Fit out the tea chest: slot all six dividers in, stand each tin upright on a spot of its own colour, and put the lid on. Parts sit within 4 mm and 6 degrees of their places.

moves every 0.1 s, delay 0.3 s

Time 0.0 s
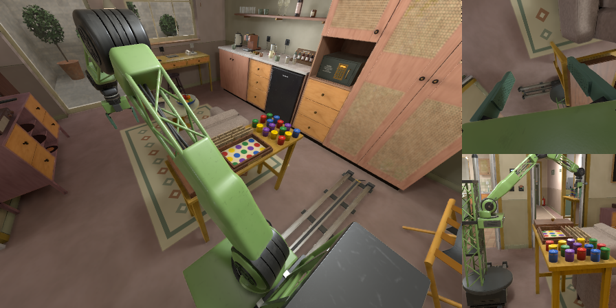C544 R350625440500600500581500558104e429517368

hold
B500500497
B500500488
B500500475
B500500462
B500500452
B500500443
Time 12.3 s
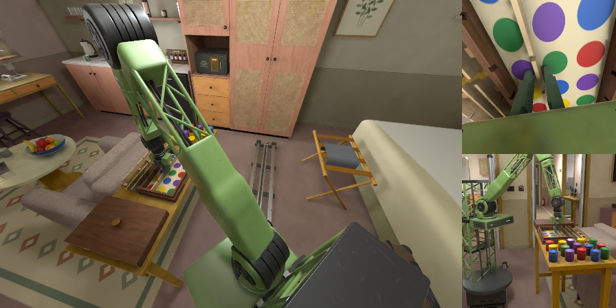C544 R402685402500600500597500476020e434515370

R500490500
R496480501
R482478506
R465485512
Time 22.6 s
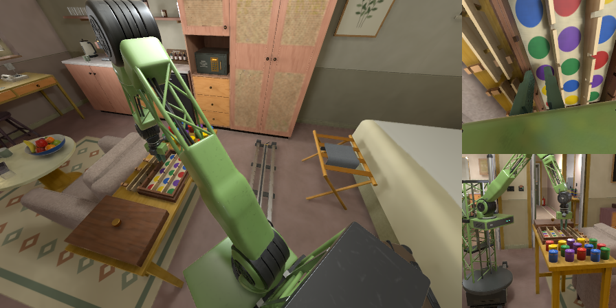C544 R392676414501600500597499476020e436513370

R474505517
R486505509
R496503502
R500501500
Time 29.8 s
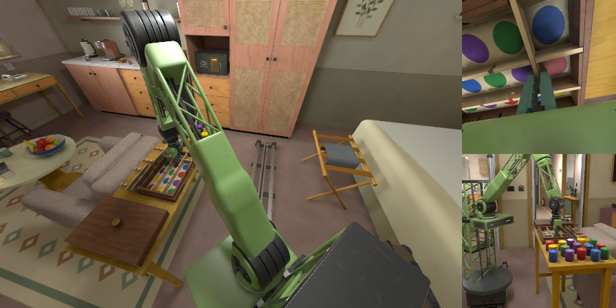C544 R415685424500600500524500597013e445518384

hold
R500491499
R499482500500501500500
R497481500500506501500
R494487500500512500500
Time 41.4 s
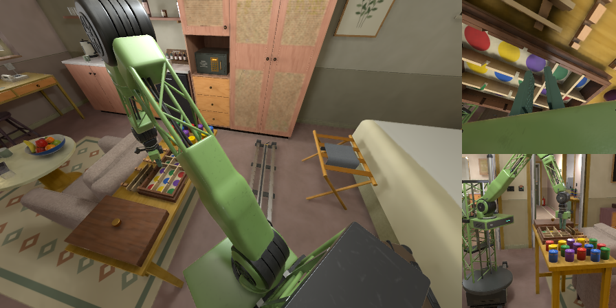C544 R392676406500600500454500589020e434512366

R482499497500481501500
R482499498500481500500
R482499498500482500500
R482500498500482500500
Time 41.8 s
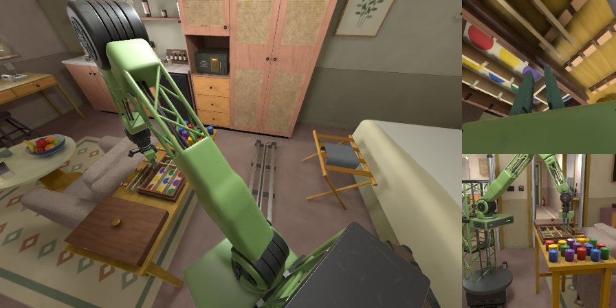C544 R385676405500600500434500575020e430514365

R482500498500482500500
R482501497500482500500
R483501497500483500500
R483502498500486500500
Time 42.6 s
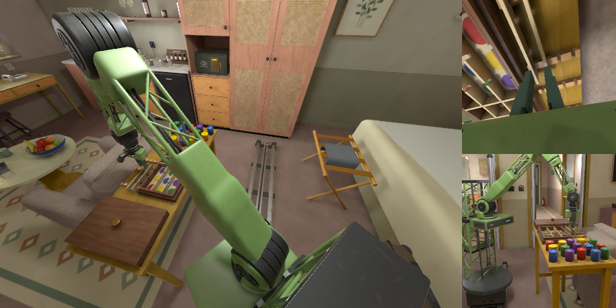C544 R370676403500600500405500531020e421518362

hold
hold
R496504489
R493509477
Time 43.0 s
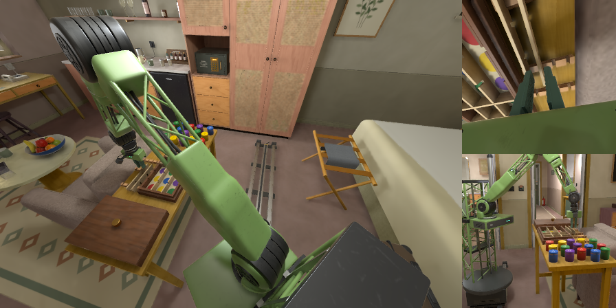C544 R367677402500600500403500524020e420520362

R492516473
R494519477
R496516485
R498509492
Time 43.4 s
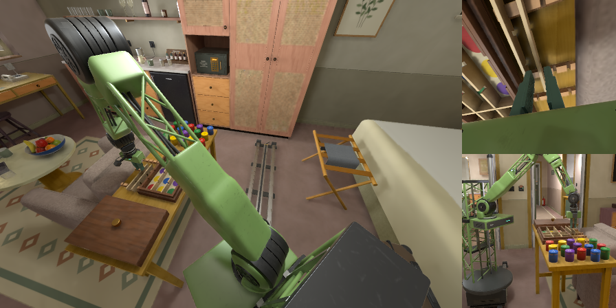C544 R366679399499600500403500524020e418520359

R499504498
R500502500
hold
R500500500500499500480
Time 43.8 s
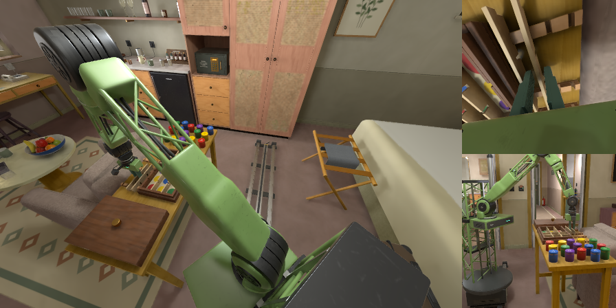C544 R363686391500600500403500524020e413523357

R500500500
hold
hold
hold
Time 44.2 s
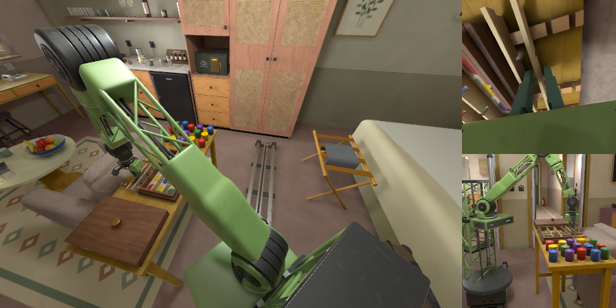C544 R363686391500600500403500524020e413523357

hold
hold
hold
R500488500
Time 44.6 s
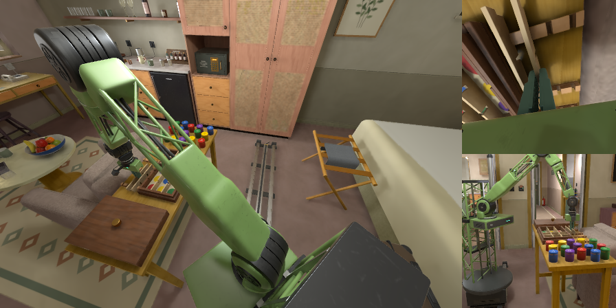C544 R363686391500600500403500524005e413523357

R500477500500501500500
R501471499500503500500
R502474499500506500500
R507480498500512500500
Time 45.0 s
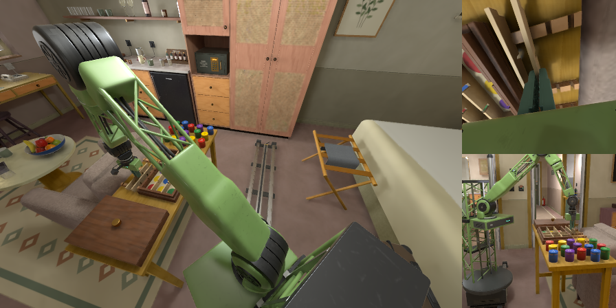C544 R364684390500600500403500523005e414522356

R513487496500517500500
R515495495500520499500
R517498495500520499500
R517500495500519500500
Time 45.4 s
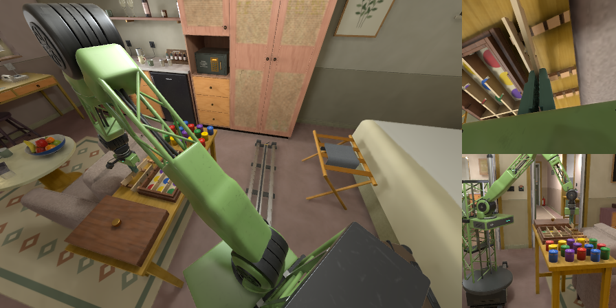C544 R366673390499600500407499537005e419515353

R518500495500519500500
R517499495500520500500
R517500495500520500500
R518500495500520500500
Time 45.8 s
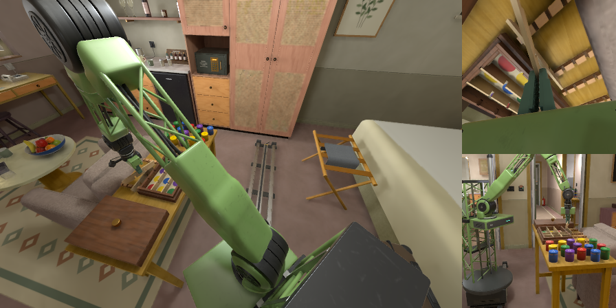C544 R373672388500600500422500562005e423511352

R518500494499519500500
R517500495499519500500
R517500495500520499500
R518500494500520499500
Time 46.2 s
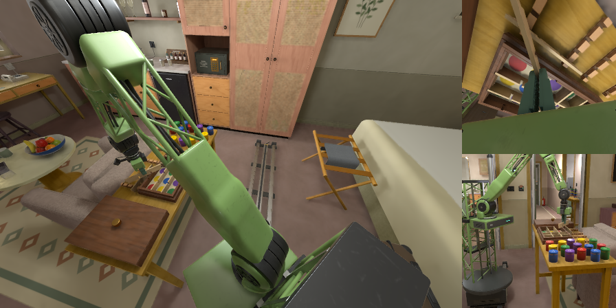C544 R381672385500600500444499583005e427508352

R517500494500519500500
R517500495500519500500
R517500495500520500500
R518500495500520500500
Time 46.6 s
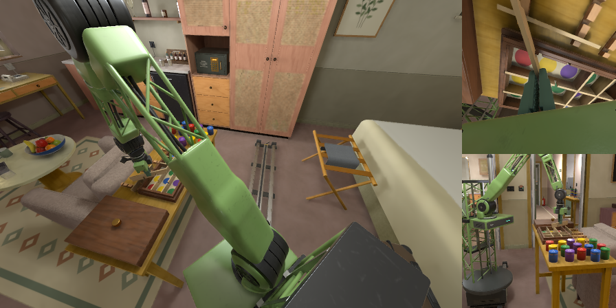C544 R387672383500600500467500594005e430506351

R518500495500519500500
R518500495500519500500
R517501495500518500500
R516505495500513500500
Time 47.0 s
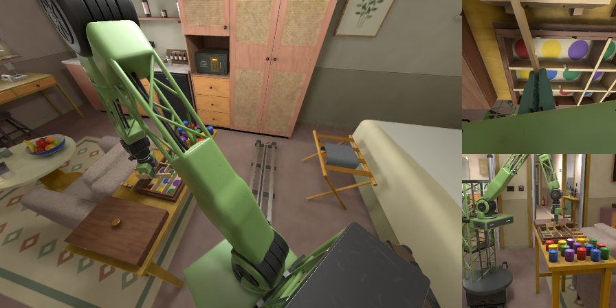C544 R396672381500600500500500600005e433504351

R514507496500508500500
R509506497
hold
R500501500
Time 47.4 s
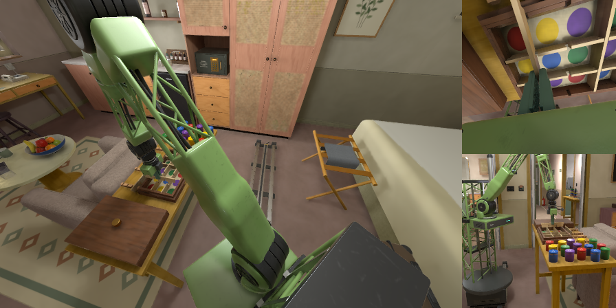C544 R403673379500600500522500597005e436502352

hold
hold
hold
hold
R500509500
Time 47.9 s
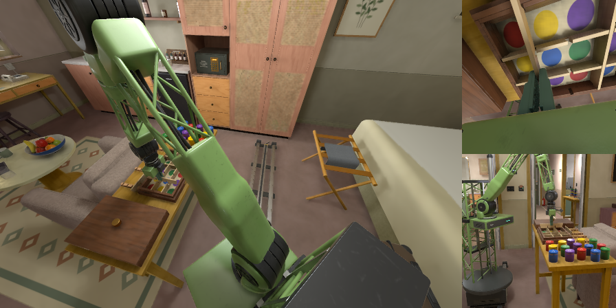C544 R404675378500600500524500597005e435503353

R500517501
R499518501
R500513500
R500512500
R500511500
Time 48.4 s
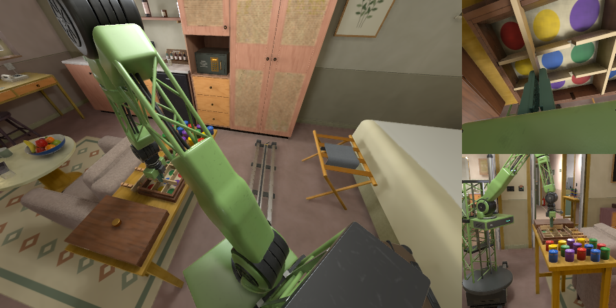C544 R404679378500600500524500597005e433505355

R500510501
R500507501
R500504501
hold
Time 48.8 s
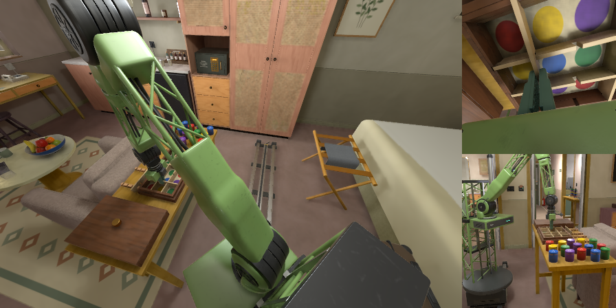C544 R404684378500600500524500597005e430509357

hold
R500501501500500500514
hold
hold
hold
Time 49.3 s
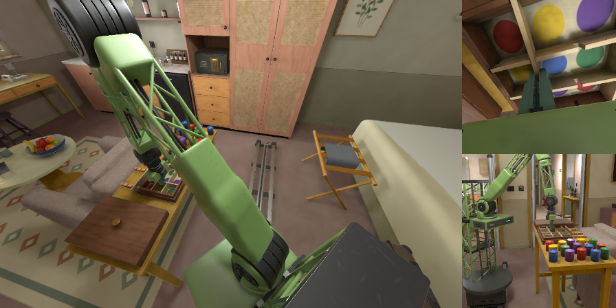C544 R404685378500600500524500597005e429510358

hold
hold
R499491500
R499482500500499500500
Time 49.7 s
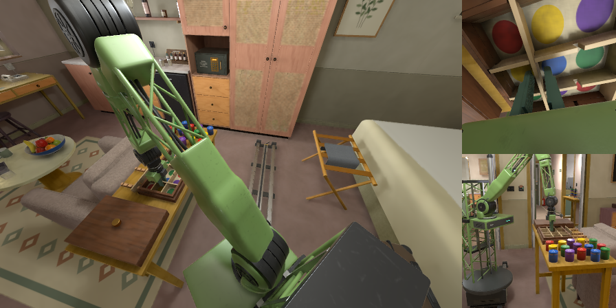C544 R404685378500600500524500597020e429510358

R497481502500494500500
R494487505500488500500
R491491507500484500500
R490493508500482500500
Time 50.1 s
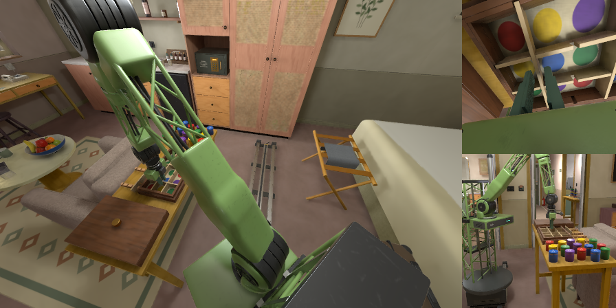C544 R404680379500600500522500597020e431508356

R488498508500481500500
R488499509500481500500
R488499509500482500500
R488499509500482500500
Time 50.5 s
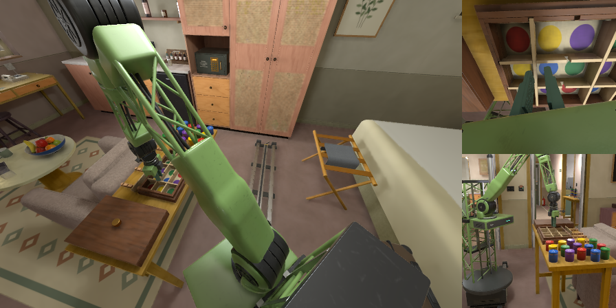C544 R400676381500600500498500600020e433505355

R487500509500482500500
R488500509500482500500
R488500509500482500500
R488500508500481500500
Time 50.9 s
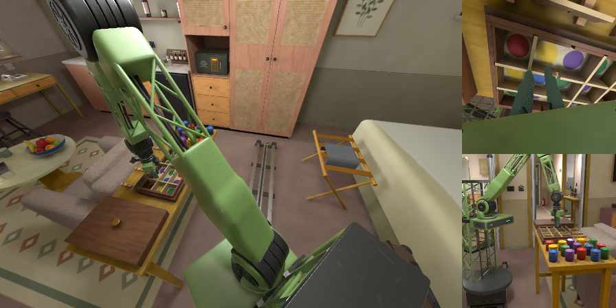C544 R395676385500600500470500596020e432507356

R487500509501481500500
R488500509501482500500
R488499509500482501500
R488499509500482501500
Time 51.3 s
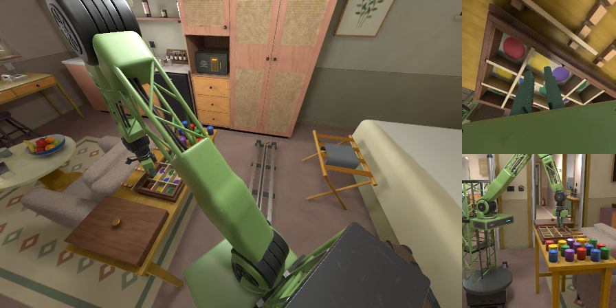C544 R389676389500600500445500584020e430509357

R488499509500482500500
R488500509500482500500
R488500509500481500500
R488500509500481500500
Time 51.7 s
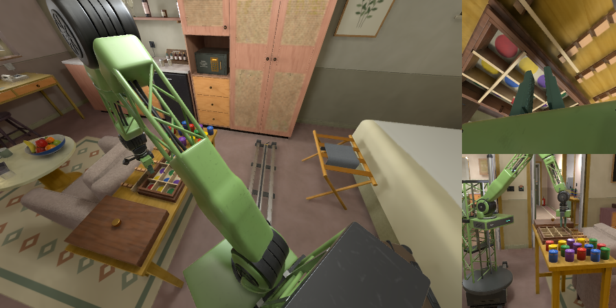C544 R384676393500600500424500566020e428511358

R487500509500482500500
R488501509500483500500
R488502509500486500500
R489504508500490500500
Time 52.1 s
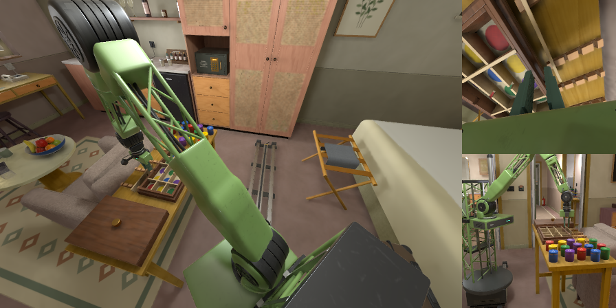C544 R379676397500600500409500542020e426513359

R493504505
R498503501
hold
R500501500
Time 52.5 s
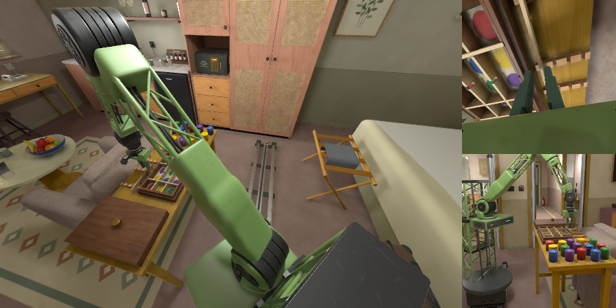C544 R374677401500600500403500524020e424516361

hold
hold
hold
R497504488
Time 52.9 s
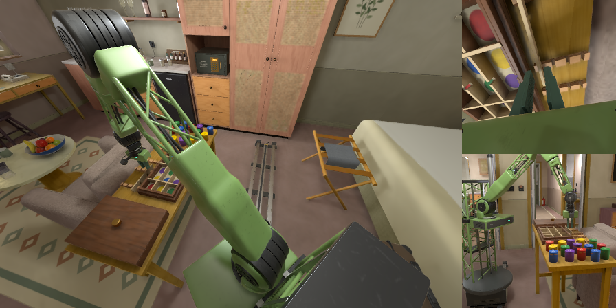C544 R374677401500600500403500524020e423517361

R493509477
R492515474
R494518478
R496516485
R498510492
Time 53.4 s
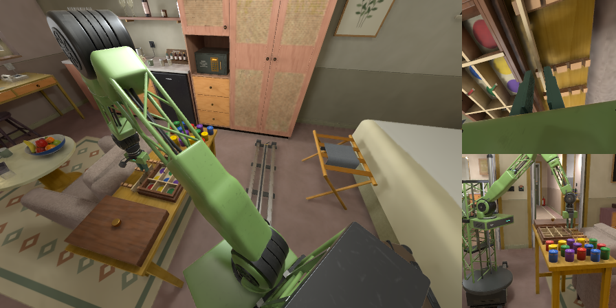C544 R372679396500600500403500524020e421518359

R500505498
hold
hold
R500500500500500500480
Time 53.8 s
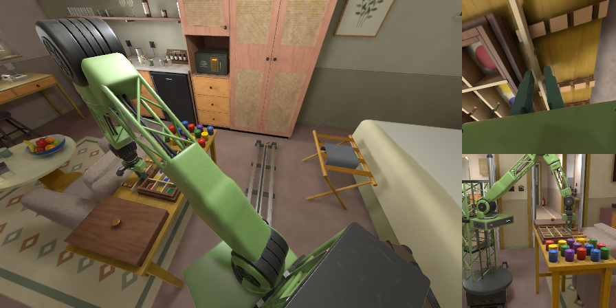C544 R371686389500600500403500524020e416521357

hold
hold
hold
hold
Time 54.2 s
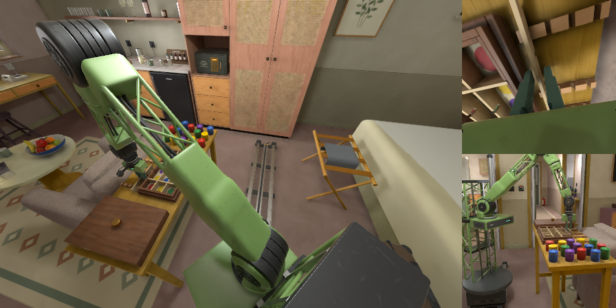C544 R371686389500600500403500524018e415521357

hold
hold
hold
R500488500
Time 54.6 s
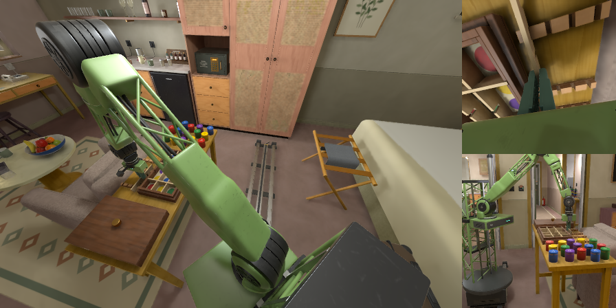C544 R371686389500600500403500524005e415521357

R500476500
R501471500500503501500
R502475500500506500500
R506482501500512500500
R510488501500517500500
